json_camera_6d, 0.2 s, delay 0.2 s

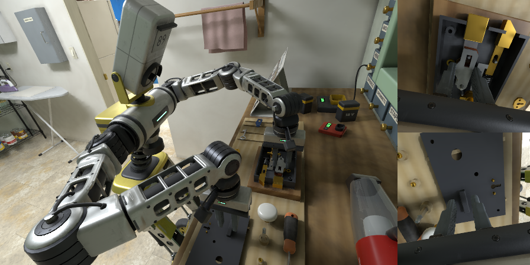R 74 230 517, 14 84 52, -91 -10 40, 26. L 270 100 667, 14 84 52, -90 -11 41, 27. Base. Camera 539, -14 -84 -52
{"right": {"position": [0.074, 0.230, 0.517], "rotation": [-0.385, 0.528, -0.757, -0.913, -0.097, 0.397], "gripper": 0.026}, "left": {"position": [0.270, 0.100, 0.667], "rotation": [-0.403, 0.531, -0.745, -0.905, -0.109, 0.412], "gripper": 0.027}, "base": [0.000, 0.000, 0.000]}

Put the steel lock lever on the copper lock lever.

{"right": {"position": [0.074, 0.230, 0.517], "rotation": [-0.385, 0.528, -0.757, -0.913, -0.097, 0.397], "gripper": 0.026}, "left": {"position": [0.271, 0.106, 0.672], "rotation": [-0.403, 0.531, -0.745, -0.905, -0.108, 0.412], "gripper": 0.000}, "base": [0.000, 0.000, 0.000]}
